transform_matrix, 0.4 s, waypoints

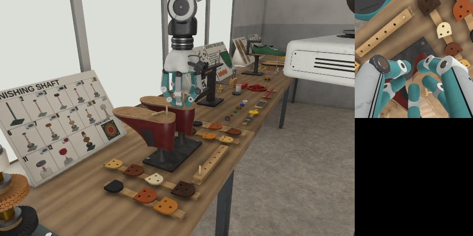R 409 303 238, 1 0 -100, 95 33 1, 26, tips 0 -21 146, 20 -6 146, 12 17 146, -12 17 147, -20 -6 147. Camera -109 771 464, 70 -61 -37, -66 -75 -1
matrix: -0.325 0.945 0.012 0.409 0.946 0.325 0.001 0.303 -0.003 0.012 -1.000 0.238; gripper: 0.026; thumb: 0.000 -0.021 0.146; index: 0.020 -0.006 0.146; middle: 0.012 0.017 0.146; ring: -0.012 0.017 0.147; little: -0.020 -0.006 0.147

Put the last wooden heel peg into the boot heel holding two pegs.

matrix: -0.187 0.982 0.007 0.348 0.982 0.187 0.004 0.300 0.002 0.007 -1.000 0.173; thumb: 0.000 -0.020 0.147; index: 0.020 -0.006 0.147; middle: 0.012 0.017 0.147; ring: -0.013 0.017 0.147
